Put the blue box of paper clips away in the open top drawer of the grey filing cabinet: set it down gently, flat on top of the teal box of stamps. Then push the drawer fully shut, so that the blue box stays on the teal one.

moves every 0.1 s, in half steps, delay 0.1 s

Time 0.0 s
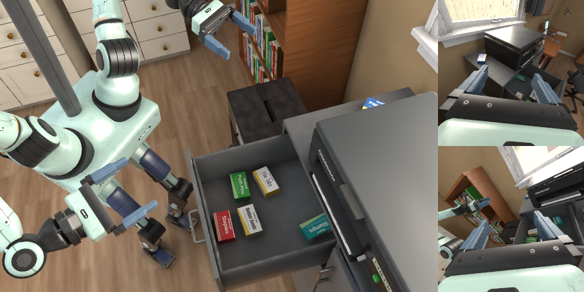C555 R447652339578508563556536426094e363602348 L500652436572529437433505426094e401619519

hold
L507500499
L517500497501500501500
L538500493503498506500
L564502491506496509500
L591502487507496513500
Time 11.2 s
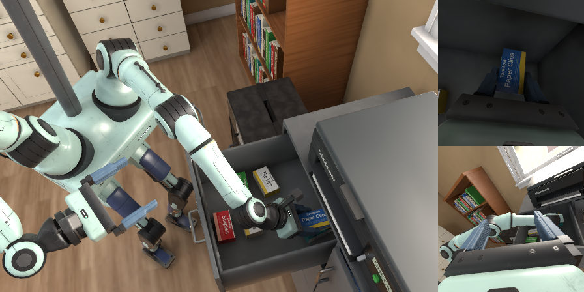C555 R447652339578508563556536426094e363602348 L543745352573567516522500402053e457675396

hold
hold
hold
hold
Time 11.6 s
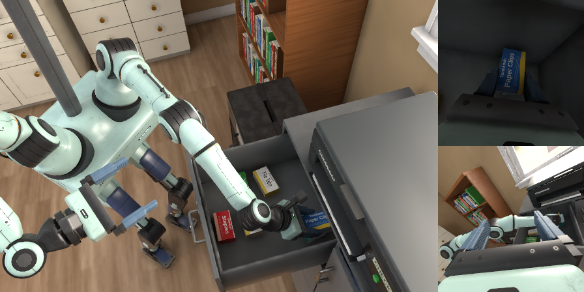C555 R447652339578508563556536426094e363602348 L544746352573566516522500402053e458678396

hold
L500504500
L500506497
L500508497
L500508497
L500508500
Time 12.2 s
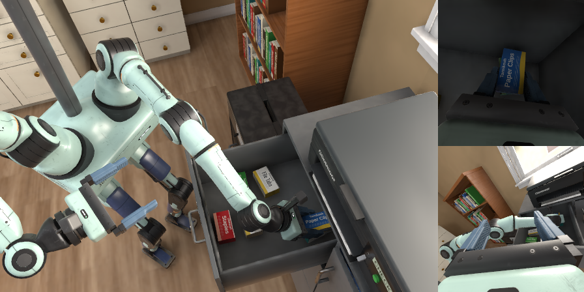C555 R447652339578508563556536426094e363602348 L544747352573566516522500402053e458679396

L500510500
L500510500
L500500500
hold
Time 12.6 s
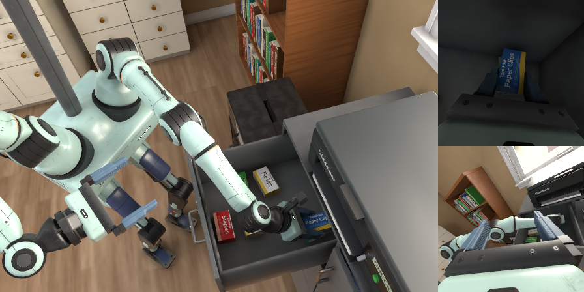C555 R447652339578508563556536426094e363602348 L544748352573566516522499402053e458680397

hold
hold
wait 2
L500500500500500500515
hold
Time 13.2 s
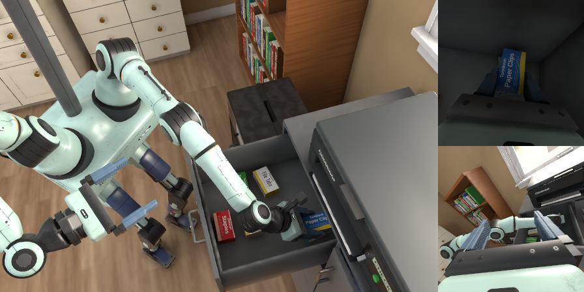C555 R447652339578508563556536426094e363602348 L544748352573566516522500402053e458680397

hold
hold
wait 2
R501508501503502503500 L496490499
R501516501504506507494 L490478499
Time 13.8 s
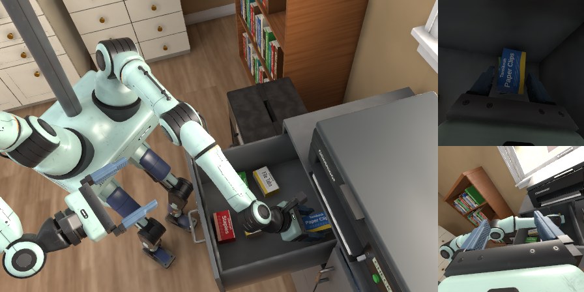C555 R447652339578508563556536426094e363602348 L544748352573566516522500402068e458680397

R501534504510512516500 L480458497
R503550506514518523494 L472440497
R504566510518524530500 L465428495
R504576510520528534495 L460418497
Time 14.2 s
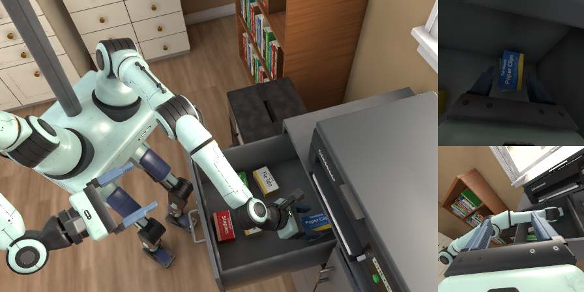C555 R447657340581511558548544424082e363602348 L541741352573566516521499402068e457672395

R506580511521530536500 L452404500
R504584510522530537494 L445388504501500501500
R506584511522530537500 L439376509500502503500
R503586511522530537495 L438372516500504503503e455364531
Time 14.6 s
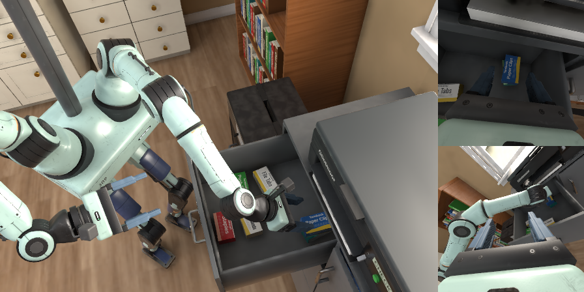C555 R448671341587521545523562425071e363602349 L533724352573566515521500402068e451649396

R503584511522530537500 L440372533500510503500
R501586513522530537494 L444378552501514501504
R501586513524530538500 L454386573501522501500
R503586514522530540495 L461398592501528504505
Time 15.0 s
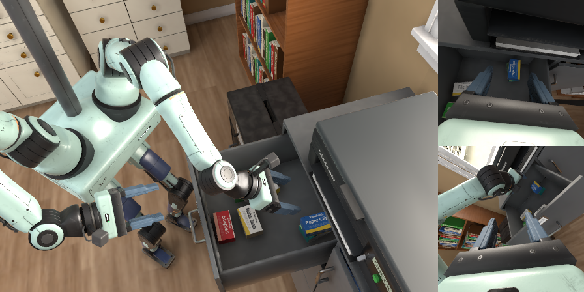C555 R449685343588533534498574432060e364602348 L524704358574567510514500401075e444626406

R501586513522530540500 L468408604501534504500
R500586514521530538494 L471416613500538506505
R498586513522530537500 L471422616500538506500
R500586514522530537495 L471424616500540506505
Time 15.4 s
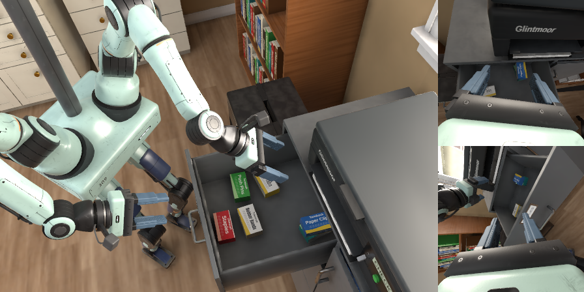C555 R449696345585546527476578443049e367603346 L520691373573568498497500400085e442611422

R498586513522530537500 L471424616501538504500
R498584516522532537494 L471424613501538504503
R497584514522532537500 L475432603501534504500
R497584514524530538496 L478442589501530504500
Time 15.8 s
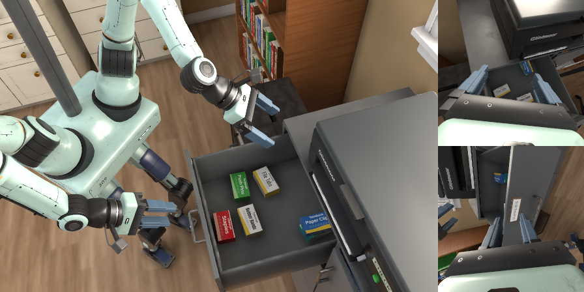C555 R449710347578559520452578459038e372606342 L516679391570570483476500403093e440600450

R497582514522528537500 L484456566500522503500
R498574513520526534500 L490470544500516503500
R497558511515520527500 L494482525
R497542508510516518500 L498492513
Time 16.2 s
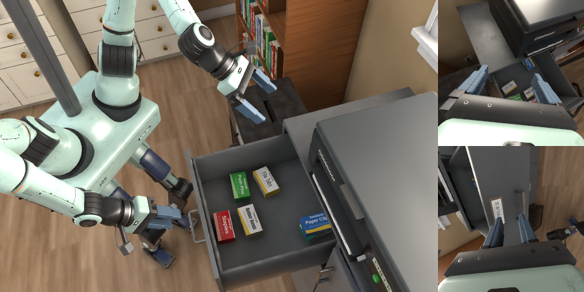C555 R449723349568572516431569478034e382611338 L514672402566571474464500407093e437600474

hold
R499512501503504506497
R500504500501502501497
hold
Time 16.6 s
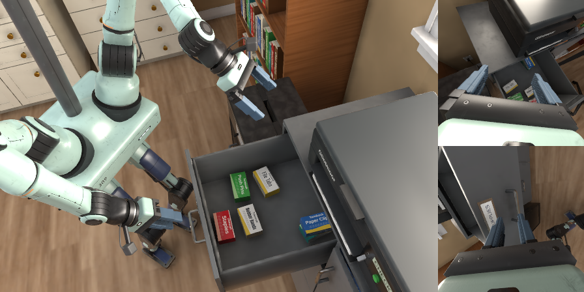C555 R448726350565574515428567483031e384612338 L514671402565571474464500407093e437600475

hold
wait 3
R504508501
R507522501
R516544504
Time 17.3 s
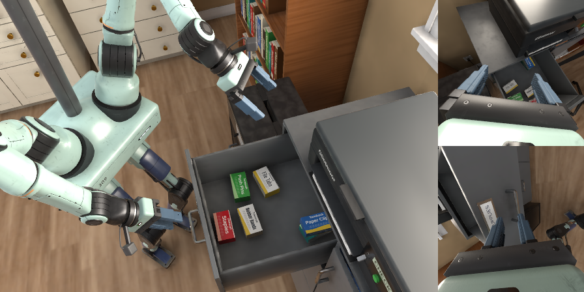C555 R449727350565574515428567483031e385613337 L514671402565571474464500407093e437600474

R523562506
R527566507
R525562506
R524550507
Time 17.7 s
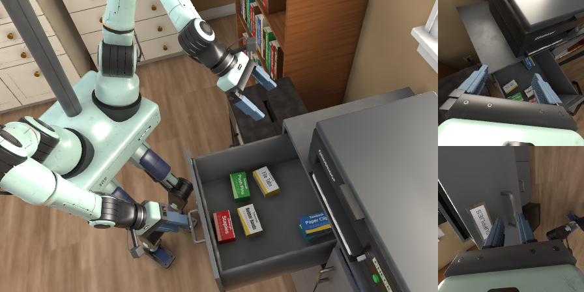C555 R452735351565574516428567483031e395621334 L514671402565571474464500407093e437600474

R523542506
R523538506
R525534506
R524530507
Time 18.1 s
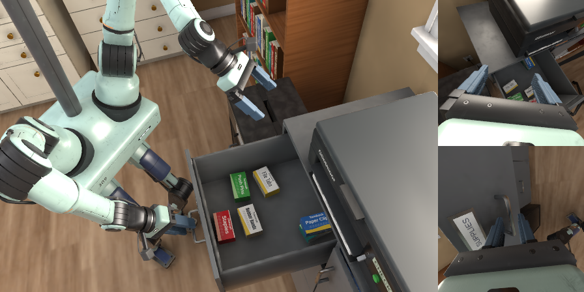C555 R456742352565574515428567483031e402627333 L514671402565571474464500407093e437600474

R520524506
R513516504
hold
hold
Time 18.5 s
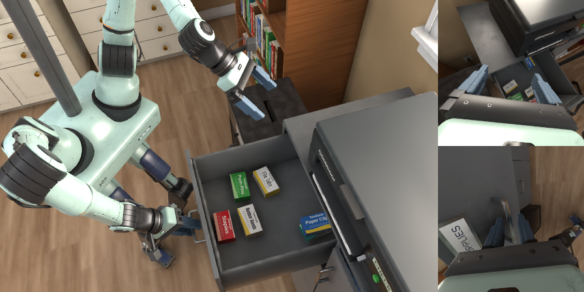C555 R459746353565574515428567483031e405630333 L514671402565571474464500407093e437600474

R501500501500500500469
hold
R500500500
hold
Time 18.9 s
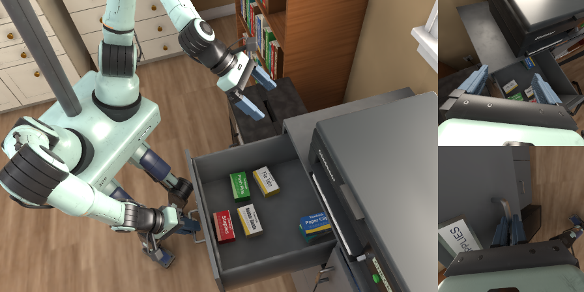C555 R459746353565574515428567482010e405630333 L514671402565571474464500407093e437600474

R497502500501500501500
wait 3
R504502501
R514502503
R534502509
R555502513
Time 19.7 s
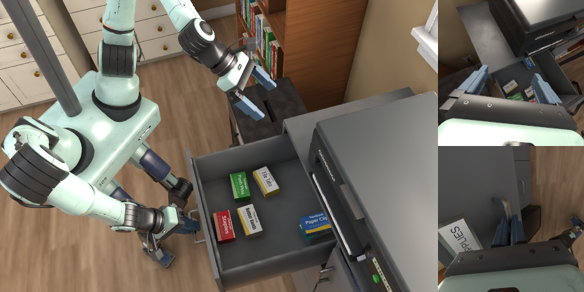C555 R459746353565574515428567482010e405630333 L513671402565571474464500407093e437600474

R580502519
R597502525
R610502526
R619502529
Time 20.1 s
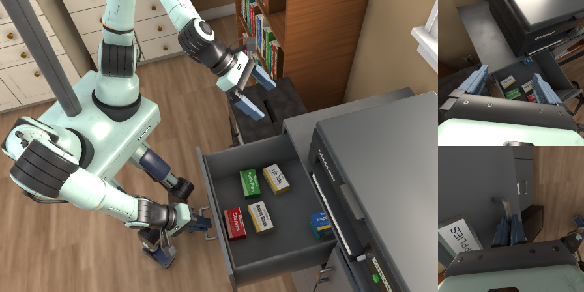C555 R472746356565575515428567482010e412632338 L513671402565571474464500407093e437600474

R621502529e556528543
R624504529e556530546
R623504528e558532550
R623504528
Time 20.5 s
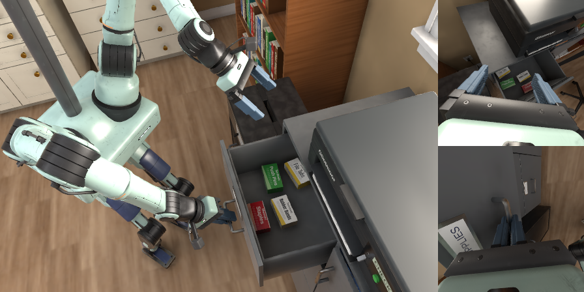C555 R490746360565575516428566482010e421636344 L513671402565571474464500407093e437600474

R621504526
R621504526e548552534
R616504524
R606504522
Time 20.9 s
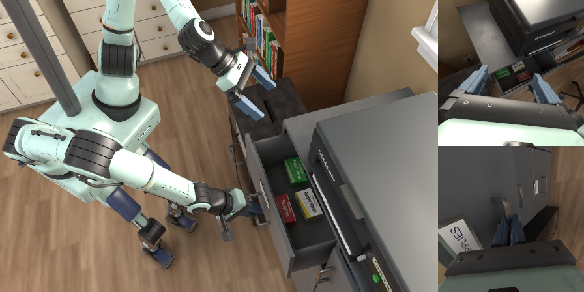C555 R509746365564575516428566482010e428643350 L513671402565571474464500407093e437600474

R589504516
R569504510
R547504505
R531504500
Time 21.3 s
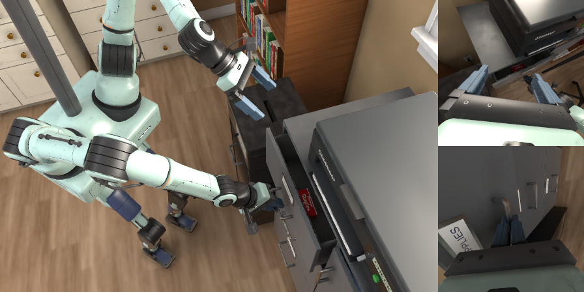C555 R522746368564575516427566482010e432650351 L513671402565571474464500407093e437600474

R520504497
R514504497
R513504496
R510504496
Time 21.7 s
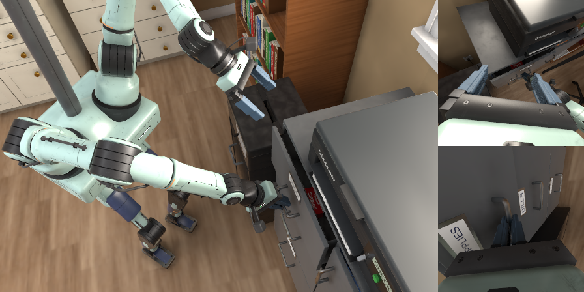C555 R525746369565575516428567482010e432652351 L513671402565571474464500407093e437600474

R510504496
R509504494
R509504494
R506504494
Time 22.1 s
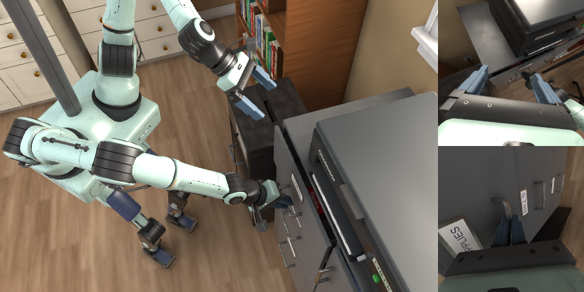C555 R527746369565574516428567482010e433653352 L514671402565571474464500407093e437600474

R506504494
R504506493
R504506493
R504506493
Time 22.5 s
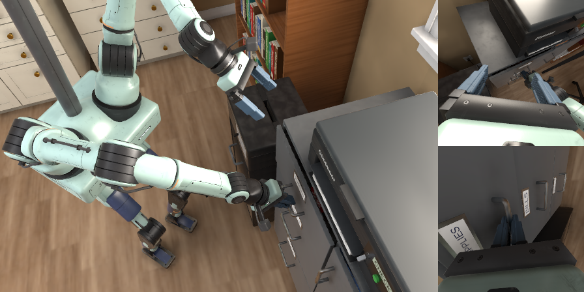C555 R529746370565574516428567482010e434655352 L514671402565571474464500407093e437600474

R504506493
R504506493
R506506494
R506506494
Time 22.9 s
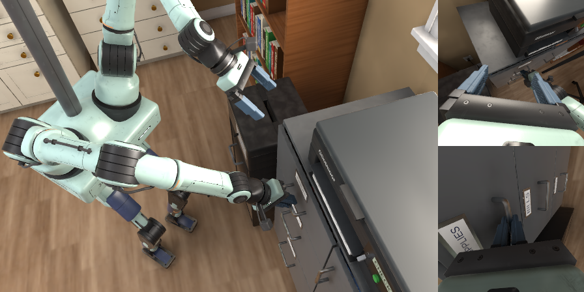C555 R530746370565574516428567482010e434656352 L513671402565571474464500407093e437600474

hold
hold
R506504494
hold
hold
R501502499500500500500
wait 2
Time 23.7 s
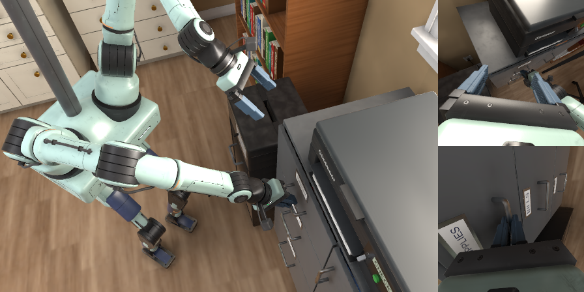C555 R530746370565575516428567482010e434656352 L513671402565571474464500407093e437600474

hold
R500500500
hold
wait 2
R500500500500500500519
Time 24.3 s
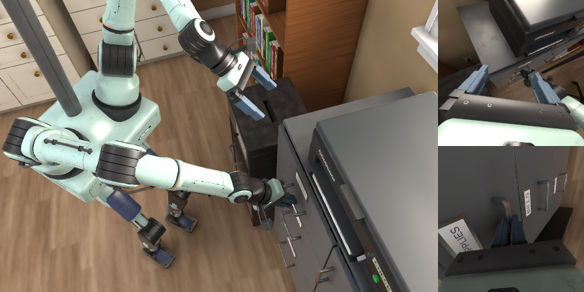C555 R530746370565575516428567482010e434655352 L514671402565571474464500407093e437600474

hold
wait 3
R499498499
R496494493500502500500
R486482489
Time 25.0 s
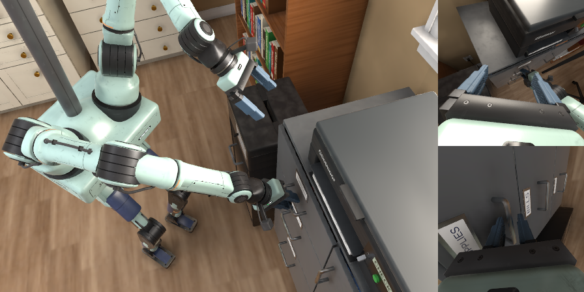C555 R530746370565575516428567481029e434655352 L514671402565571474464500407093e437600474

R473468487501502499514
R458454486
R444448485500502500533
R432442482
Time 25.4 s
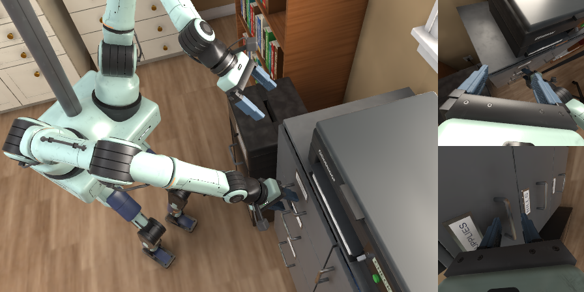C555 R525741368565574516428567483057e430647351 L514671402565571474464500407093e437600474

R418438480500500500518
R415440480
R418444480501500501506
R434456484
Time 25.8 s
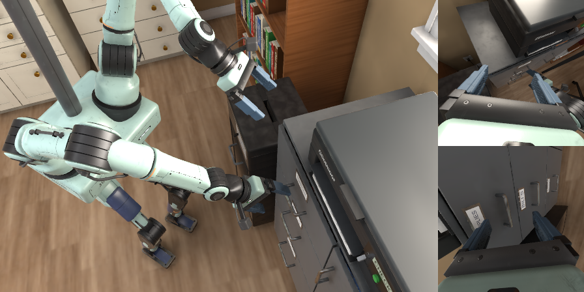C555 R513732365566574515428567483094e422633349 L514671402565571474464500407093e437600474

R452468488
R470482493
hold
hold
